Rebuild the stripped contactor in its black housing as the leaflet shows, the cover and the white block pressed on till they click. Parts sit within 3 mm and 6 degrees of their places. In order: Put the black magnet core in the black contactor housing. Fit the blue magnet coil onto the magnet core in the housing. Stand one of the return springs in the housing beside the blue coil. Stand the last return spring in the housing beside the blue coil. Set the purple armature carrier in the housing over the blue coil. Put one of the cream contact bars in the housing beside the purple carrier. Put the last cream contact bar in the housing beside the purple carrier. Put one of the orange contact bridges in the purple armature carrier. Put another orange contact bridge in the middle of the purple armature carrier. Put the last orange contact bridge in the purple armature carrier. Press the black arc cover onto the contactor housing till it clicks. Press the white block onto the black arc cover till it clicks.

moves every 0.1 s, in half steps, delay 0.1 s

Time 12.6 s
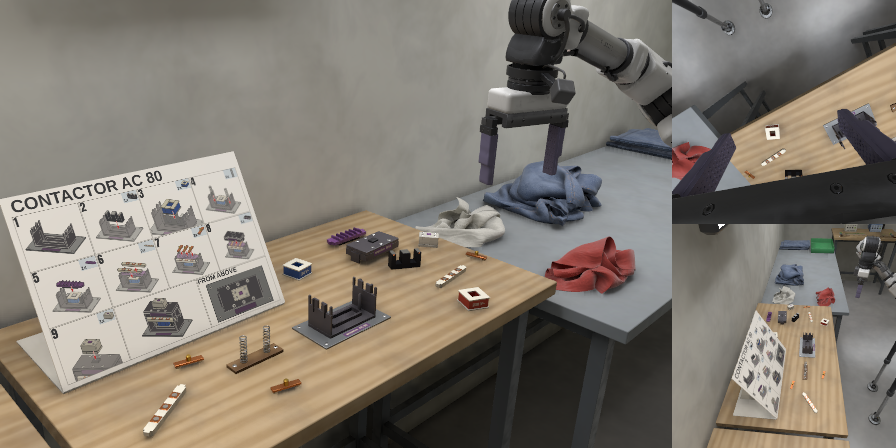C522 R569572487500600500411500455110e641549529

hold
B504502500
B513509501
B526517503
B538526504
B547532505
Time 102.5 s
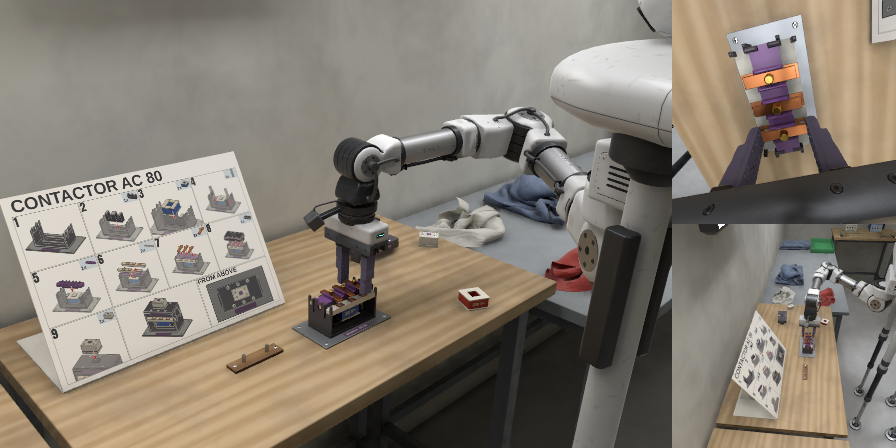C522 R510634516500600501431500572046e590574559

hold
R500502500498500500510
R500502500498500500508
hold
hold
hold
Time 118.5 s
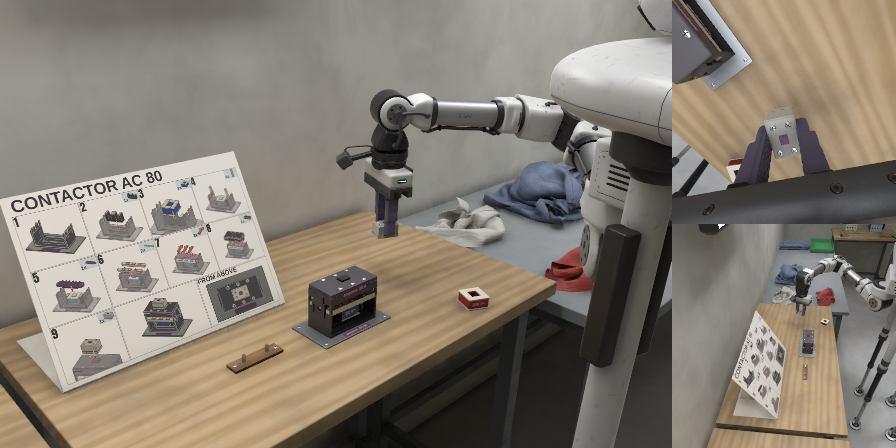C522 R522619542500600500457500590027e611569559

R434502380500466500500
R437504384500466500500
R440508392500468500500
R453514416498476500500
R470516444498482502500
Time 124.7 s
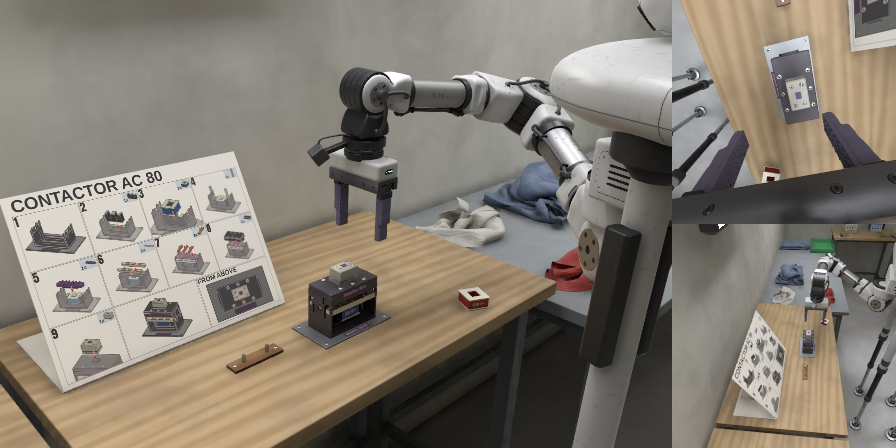C522 R512604509500600500431500573080e590559554

hold
hold
hold
hold
hold
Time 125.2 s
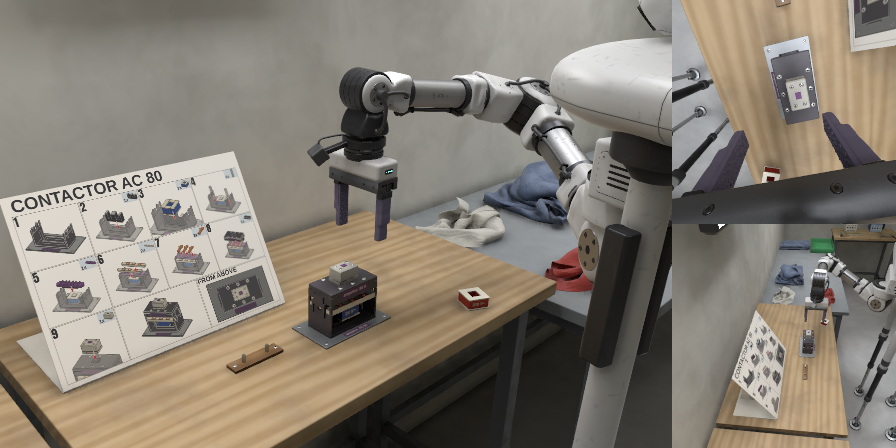C522 R512604509500600500431500573080e590559554

hold
hold
hold
hold
hold
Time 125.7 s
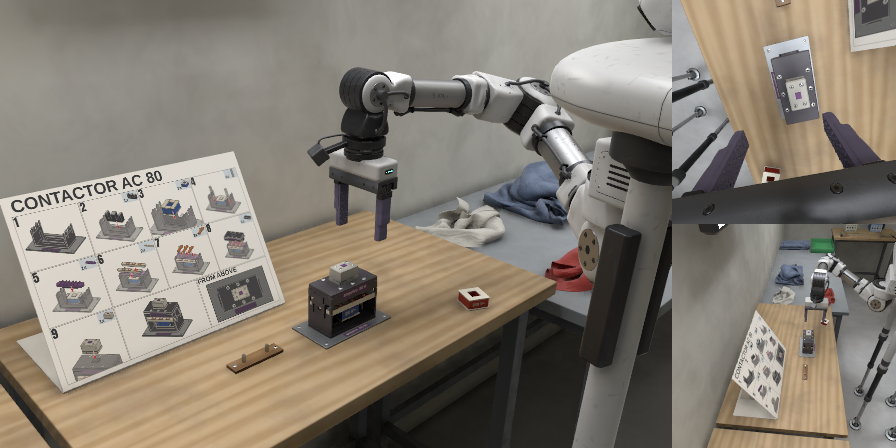C522 R512604509500600500431500573080e590559554

done
